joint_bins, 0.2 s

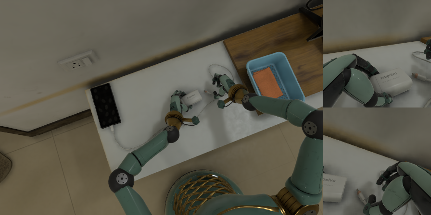R joints 132 21 11 105 26 15 -18, 489 -172 36, 11 36 -93, 95 -32 -1, 15, tips 14 20 91, 15 57 92, 5 37 63. L joints 85 18 73 90 30 38 -50, 488 -64 18, 8 -67 -74, -99 -12 0, 37, tips 12 -12 104, 14 -62 105, 4 -62 105. Torso joints 228. Camera 306 102 917, 20 -7 -98, -36 -93 -1

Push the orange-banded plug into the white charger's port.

125 115 130 137 147 152 143 25 128 130 127 128 125 126 128 128 127 128 128 128 128 128 128 128 70 128 128 128 128 128 128 128 128 128 128
